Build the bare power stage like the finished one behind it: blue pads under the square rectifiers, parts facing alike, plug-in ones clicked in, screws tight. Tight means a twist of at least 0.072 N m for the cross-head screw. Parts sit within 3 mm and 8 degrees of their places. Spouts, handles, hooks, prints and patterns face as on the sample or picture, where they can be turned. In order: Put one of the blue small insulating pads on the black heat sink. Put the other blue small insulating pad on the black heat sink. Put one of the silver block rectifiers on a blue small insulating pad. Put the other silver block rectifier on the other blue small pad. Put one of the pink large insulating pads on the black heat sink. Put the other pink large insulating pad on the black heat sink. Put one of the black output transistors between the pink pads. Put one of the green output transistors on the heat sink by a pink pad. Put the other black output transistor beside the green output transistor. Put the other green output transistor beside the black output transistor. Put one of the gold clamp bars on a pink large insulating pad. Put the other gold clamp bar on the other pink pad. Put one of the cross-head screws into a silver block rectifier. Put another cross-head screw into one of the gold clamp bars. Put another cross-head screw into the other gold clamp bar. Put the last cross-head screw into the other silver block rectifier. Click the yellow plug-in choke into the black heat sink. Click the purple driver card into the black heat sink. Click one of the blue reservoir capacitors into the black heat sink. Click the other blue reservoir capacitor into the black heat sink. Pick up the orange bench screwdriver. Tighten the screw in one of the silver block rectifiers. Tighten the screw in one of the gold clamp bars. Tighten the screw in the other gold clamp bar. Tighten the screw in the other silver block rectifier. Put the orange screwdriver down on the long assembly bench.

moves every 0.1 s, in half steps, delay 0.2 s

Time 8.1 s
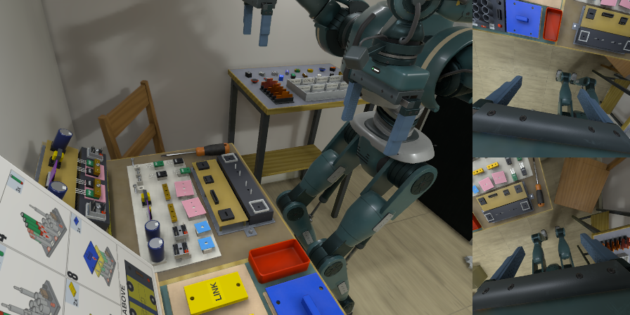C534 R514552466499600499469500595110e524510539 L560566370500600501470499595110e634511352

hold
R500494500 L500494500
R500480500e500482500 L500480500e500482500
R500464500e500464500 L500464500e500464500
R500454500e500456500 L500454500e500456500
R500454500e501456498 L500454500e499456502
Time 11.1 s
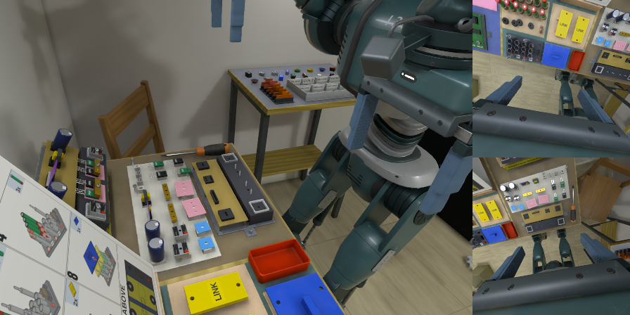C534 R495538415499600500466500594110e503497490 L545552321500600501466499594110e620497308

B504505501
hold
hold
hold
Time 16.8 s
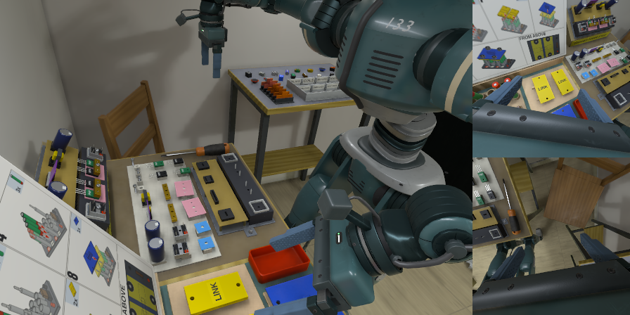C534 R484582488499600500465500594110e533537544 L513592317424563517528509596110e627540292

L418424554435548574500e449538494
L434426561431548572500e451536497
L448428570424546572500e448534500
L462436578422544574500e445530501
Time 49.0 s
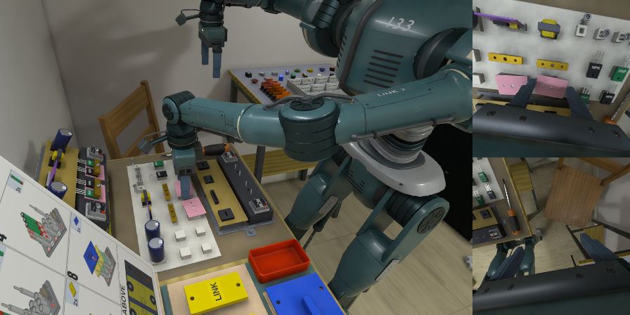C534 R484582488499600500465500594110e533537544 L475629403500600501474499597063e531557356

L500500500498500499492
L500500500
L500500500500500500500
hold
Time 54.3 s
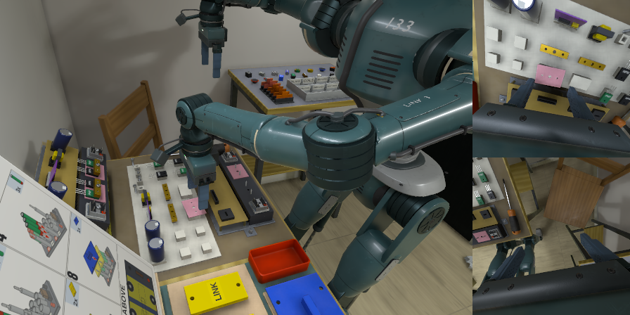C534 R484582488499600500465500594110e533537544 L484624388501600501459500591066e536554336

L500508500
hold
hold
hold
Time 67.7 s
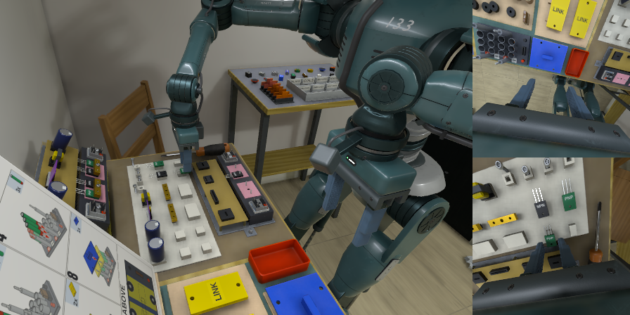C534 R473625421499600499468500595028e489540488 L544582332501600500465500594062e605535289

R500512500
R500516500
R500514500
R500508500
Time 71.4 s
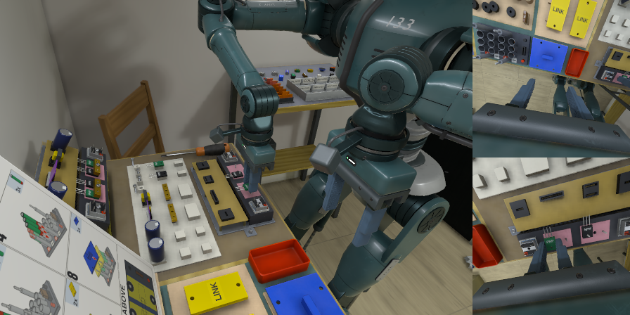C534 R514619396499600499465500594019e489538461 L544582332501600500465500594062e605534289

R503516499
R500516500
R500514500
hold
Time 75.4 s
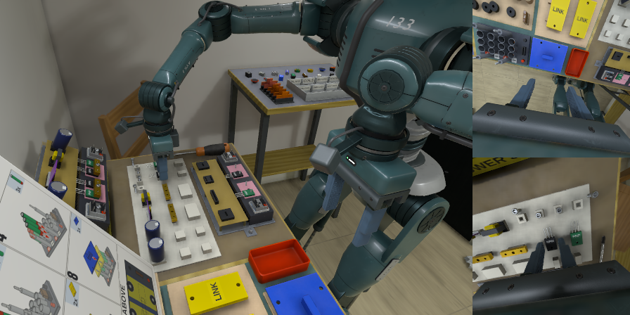C534 R458629416499600500466500594028e488545478 L544582332501600500465500594062e605534289

hold
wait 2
R506490500
R518478497
R545470489e499472510
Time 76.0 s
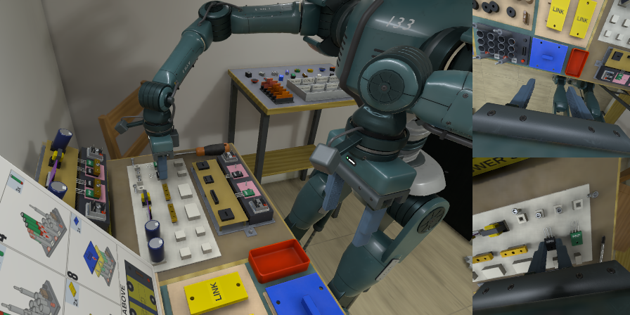C534 R458629416499600500466500594019e488545478 L544582332501600500465500594062e605534289

R573472483
R591476479
R602478478
R604478476
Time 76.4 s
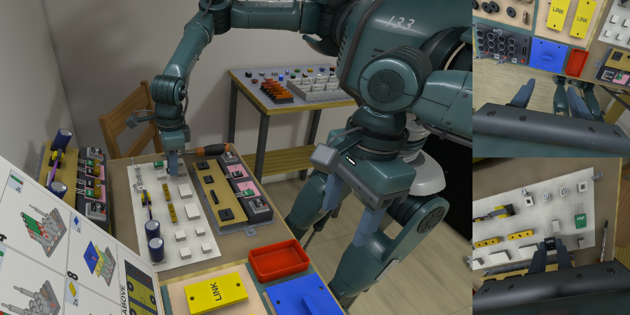C534 R467623414499600500466500594019e488540480 L544582332501600500465500594062e605534289

R606480477
R604482476e500484468
R602486478
R588494480
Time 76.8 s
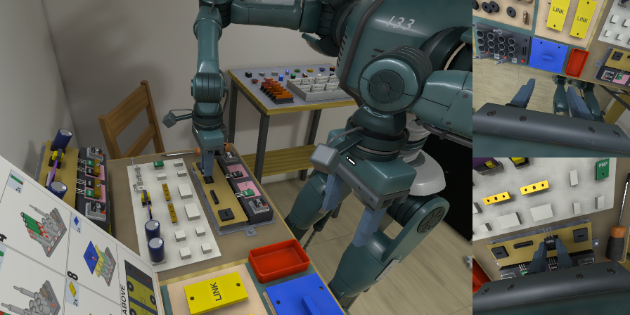C534 R490618408499600500466500594019e488537478 L544582332501600500465500594062e605534289

R568502484
R540512492
R513516498
R503512499
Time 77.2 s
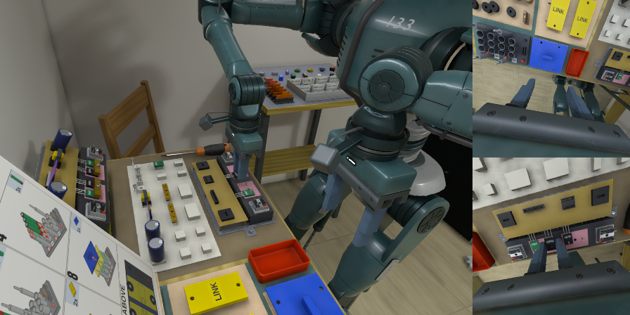C534 R509617403499600500466500594019e488536470 L544582332501600500465500594062e605535289

hold
R500500500
hold
hold
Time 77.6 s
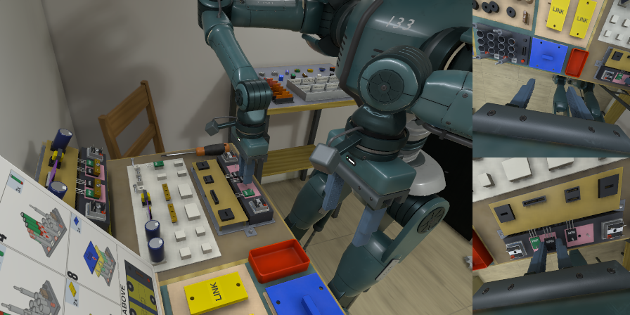C534 R511619403499600500466500594019e488537469 L544582332501600500465500594062e605535289

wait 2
R500506500500498500500
R500512500
R500516500
R500516500
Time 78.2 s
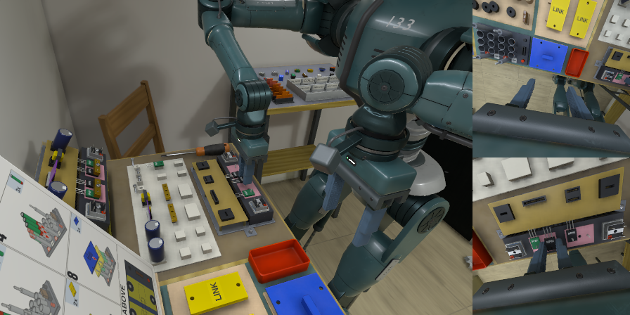C534 R511620403499600500465500594019e488537469 L544582332501600500465500594062e605535289

R500516500
R500514500
hold
hold
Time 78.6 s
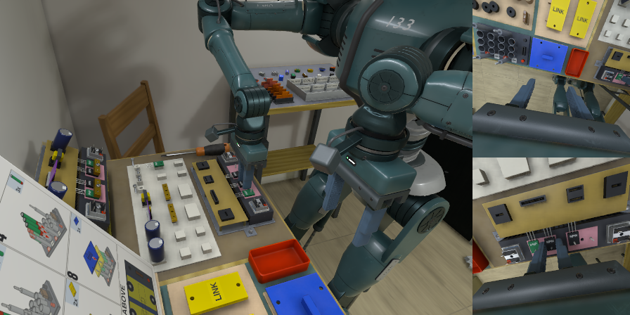C534 R511624403499600500465500594019e488540468 L544582332501600500465500594062e605535289

hold
R500500500500500500510
R499500502500500500503
R499498502
R500494500
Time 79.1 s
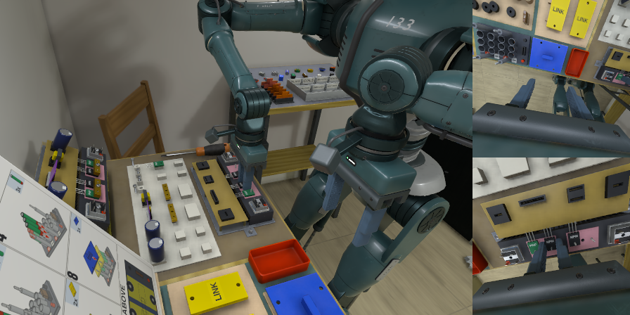C534 R511624403499600500465500594024e488540468 L544582332501600500465500594062e605535289

R500490500
R500488500
R497486501
R492482504
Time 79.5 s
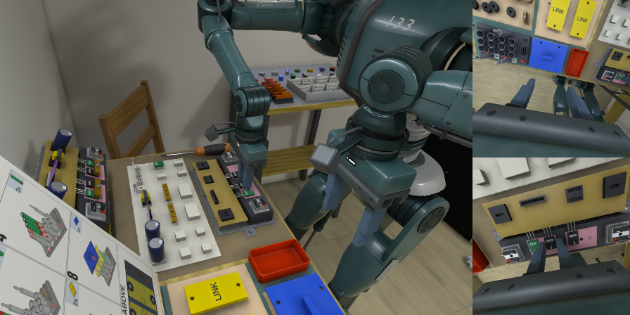C534 R511623403499600500465500594022e488539468 L544582332501600500465500594062e605535289

R474484510
R445488520
R423492530500500500506
R413500535
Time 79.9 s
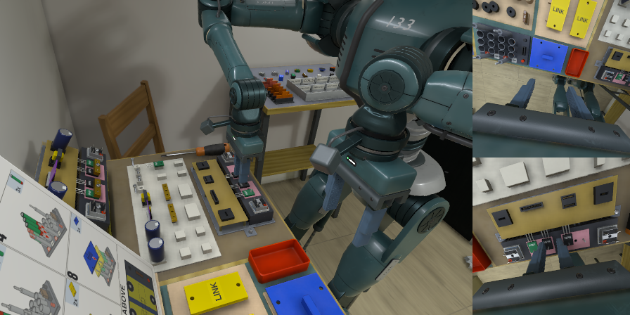C534 R507619405499600500465500594022e488537471 L544582332500600500465500594062e605535289

R406504537
R404506537
R406506537
R406506537
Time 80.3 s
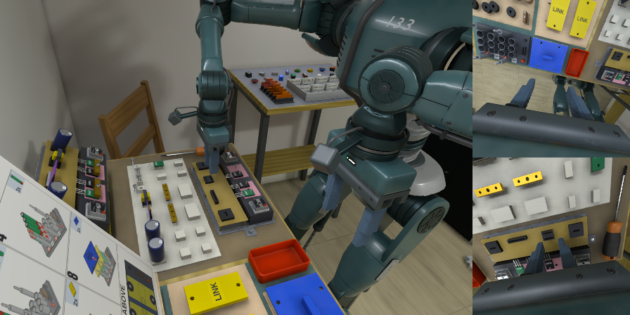C534 R487619413499600500465500594028e488536482 L544582332501600500465500594062e605535289

R406506537
R406508537
R416512532e499506497
R430516528
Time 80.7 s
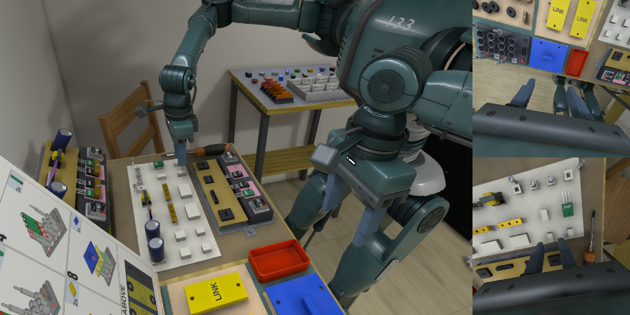C534 R467620422500600500465500594028e489538488 L544582332501600500465500594062e605535289

R455518517
R481520507
R496516501
hold
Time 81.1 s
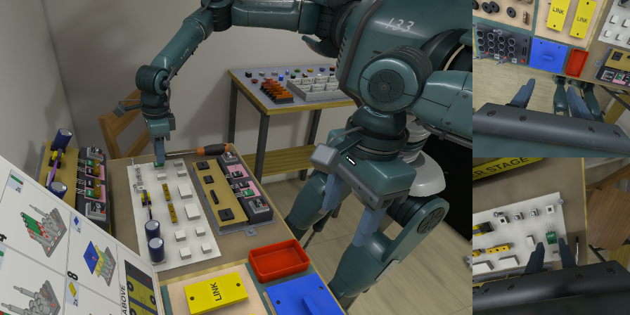C534 R454624427500600500465500594028e489540487 L544582332500600500465500594062e605535289

hold
hold
R499506502500502500500
R499512502
R500516500
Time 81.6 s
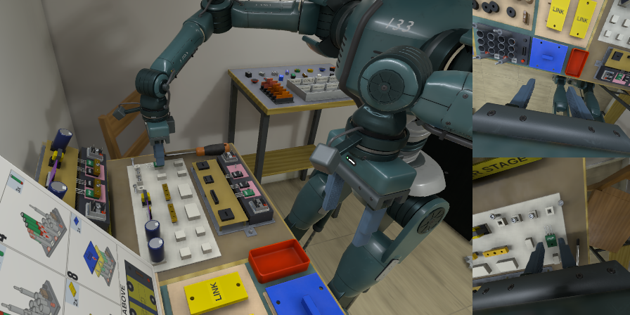C534 R454625427499600500465500594028e489541487 L544582332501600500465500594062e605535289

R500514500
R500508500
hold
R500502500
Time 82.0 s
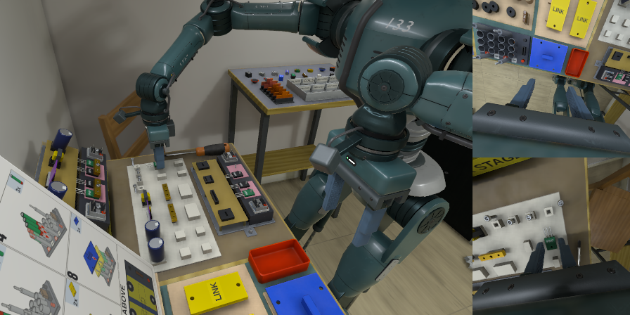C534 R454628428499600500465500594028e489543486 L544582332501600500465500594062e605535289

R500502500500500500488
R500500500
hold
hold
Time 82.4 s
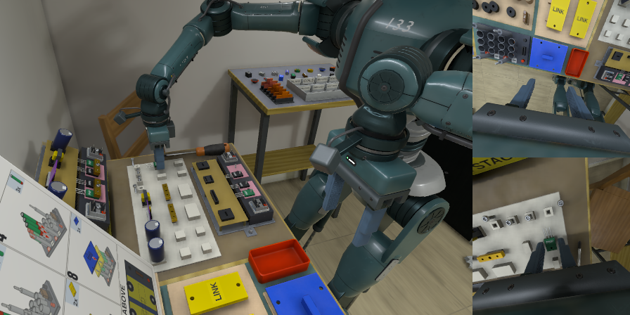C534 R454629428499600500465500594023e489543486 L544582332501600500465500594062e605535289

hold
hold
R504490499
R515478499
R542472494
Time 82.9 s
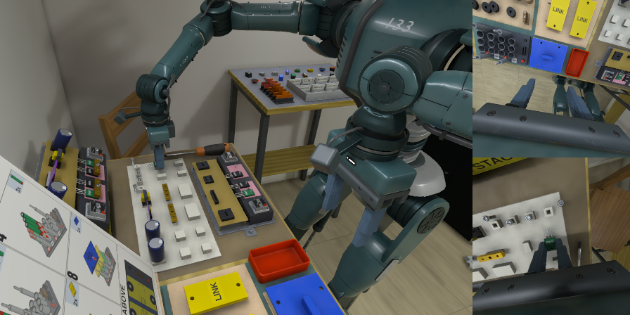C534 R454629428499600500465500594019e489543486 L544582332501600500465500594062e605535289

R569472493
R589474491
R600478490
R602480489
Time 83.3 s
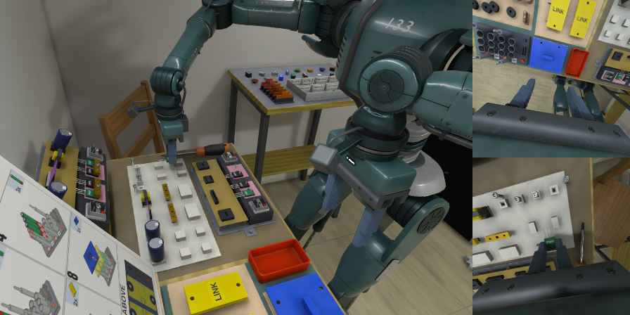C534 R465623426499600500465500594019e489539490 L544582332501600500465500594062e605535289

R602480490e501480503
R602482490
R598486489
R583494491
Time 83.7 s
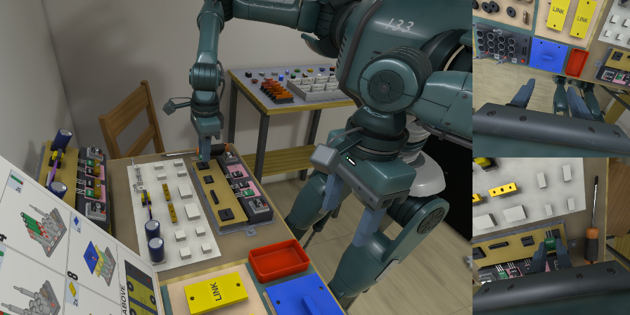C534 R487618423499600500465500594019e490535492 L544583332501600500465500594062e605535289

R563502493
R537512495
R513516498
R504512499
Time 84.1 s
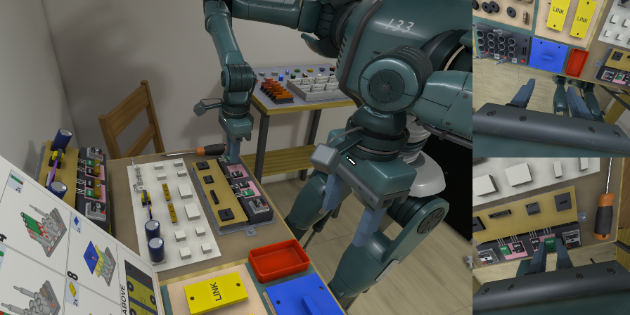C534 R504617421499600500465500594019e489535489 L544582332501600500465500594062e605535289

R500504500
hold
hold
hold
hold
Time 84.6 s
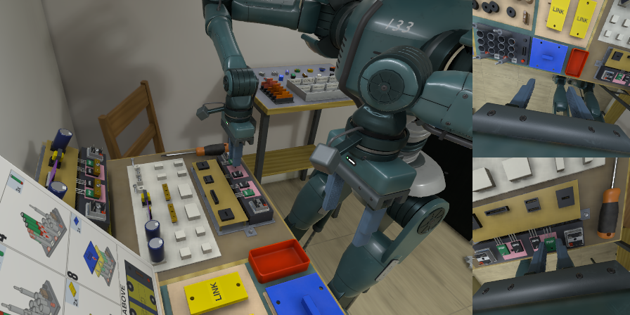C534 R505619421499600500465500594019e489536488 L544582332501600500465500594062e605535289

hold
R500506500500498500500
R500512500
R500516500
R500516500
R500516500
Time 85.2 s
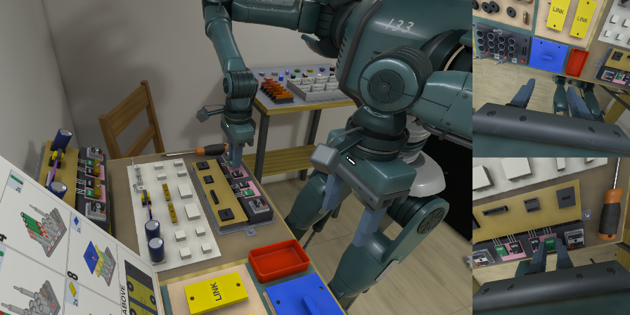C534 R505621421499600500465500594019e489537488 L544582332501600500465500594062e605535289

R500514500
hold
hold
hold
